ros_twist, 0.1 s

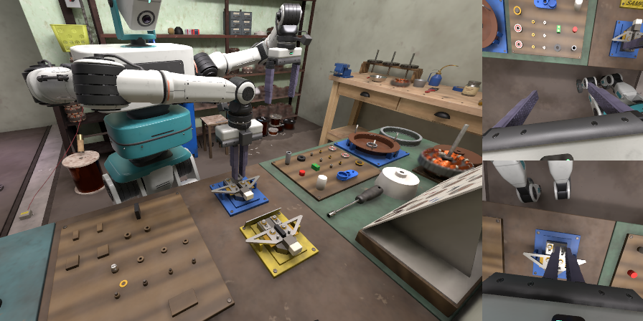R 407 109 44, 0 0 -100, 23 97 0, 15. L 315 401 219, 0 0 -100, 0 -100 0, 128. Base. Camera 832 -282 444, -62 59 -52, 68 74 2

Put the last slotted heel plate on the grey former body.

right_twist: {linear: {x: 0.000, y: 0.000, z: -0.020}, angular: {x: 0.00, y: 0.00, z: 0.00}}
right_gripper: {position: 0.000}
left_twist: {linear: {x: 0.000, y: 0.000, z: 0.000}, angular: {x: 0.00, y: 0.00, z: 0.00}}
left_gripper: {position: 0.128}
cmd_vel: {linear: {x: 0.000, y: 0.000}, angular: {z: 0.00}}
